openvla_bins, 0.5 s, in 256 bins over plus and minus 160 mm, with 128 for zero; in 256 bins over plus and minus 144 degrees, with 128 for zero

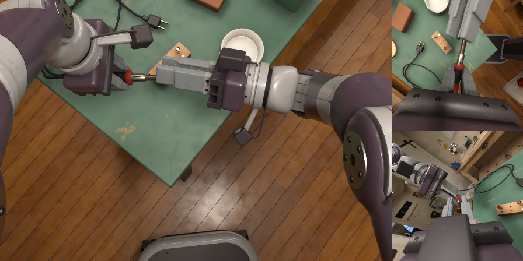R -44 -93 677, -98 -18 12, 20 -56 80, 20. L -123 -84 701, 24 16 96, -6 99 -14, 19. Camera 824, 0 -16 -99

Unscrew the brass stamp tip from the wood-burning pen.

131 128 139 76 126 141 54 128 128 128 128 128 128 0
